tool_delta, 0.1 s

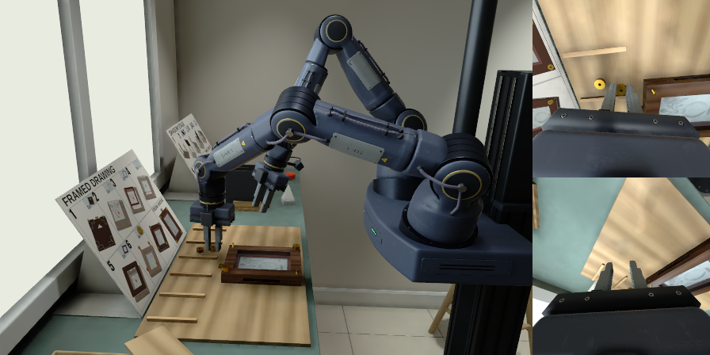R -10 447 1158, -30 95 -3, 57 16 -81, 30. L -135 513 1022, 0 100 0, 97 0 -23, 18. Base. Camera 549, 1 30 96, 100 -2 0

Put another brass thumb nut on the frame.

R500500500 L499503465502501494482 B500500500
